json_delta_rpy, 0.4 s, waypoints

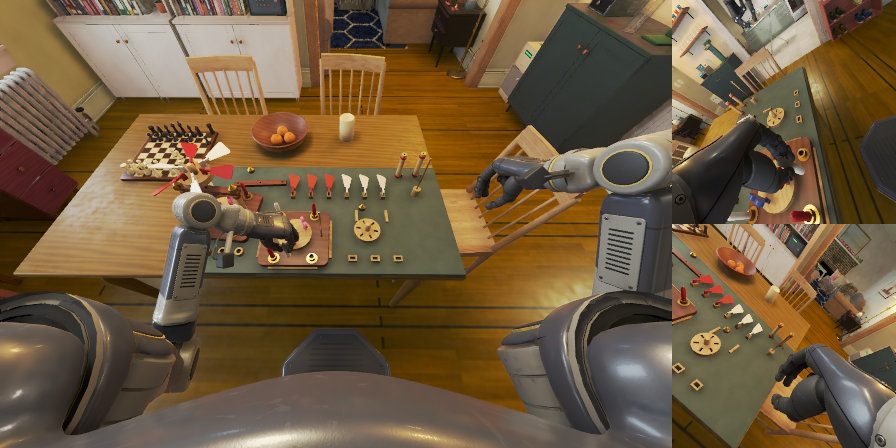R 414 -338 318, 0 0 -100, 99 17 0, 17, tips 15 31 125, 24 63 125, 6 63 125, -10 40 66, -21 39 60. L 366 138 169, -1 -4 -100, -32 95 -4, 5, tips 15 -36 125, 25 -54 126, 7 -57 125, -10 -43 56, -22 -42 51. Base. Head 0 58. Camera 101 -1 712, 53 0 -85, 0 -100 0

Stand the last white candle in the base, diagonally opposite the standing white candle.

{"right": {"position": {"x": -0.2, "y": 0.7, "z": 0.2}, "rotation": {"roll": -0.1, "pitch": 0.0, "yaw": 0.2}, "thumb": {"thumb_x": 0.0, "thumb_y": 0.1, "thumb_z": 0.0}, "index": {"index_x": 0.6, "index_y": -0.1, "index_z": 0.0}, "middle": {"middle_x": 0.0, "middle_y": -0.1, "middle_z": -0.1}, "ring": {"ring_x": 0.0, "ring_y": 0.1, "ring_z": -0.9}, "little": {"little_x": 0.2, "little_y": 0.3, "little_z": -0.1}}, "left": {"position": {"x": 24.0, "y": -55.3, "z": -30.6}, "rotation": {"roll": -1.3, "pitch": -0.7, "yaw": -14.7}, "grip": 0.00, "thumb": {"thumb_x": 2.0, "thumb_y": -12.9, "thumb_z": -3.9}, "index": {"index_x": -1.8, "index_y": 6.2, "index_z": -1.8}, "middle": {"middle_x": -0.4, "middle_y": 5.9, "middle_z": -2.8}, "ring": {"ring_x": -0.2, "ring_y": -0.3, "ring_z": -0.1}, "little": {"little_x": 0.4, "little_y": 0.0, "little_z": 0.0}}, "base": {"forward": -0.5, "left": 0.3, "turn_left": 0.0}}
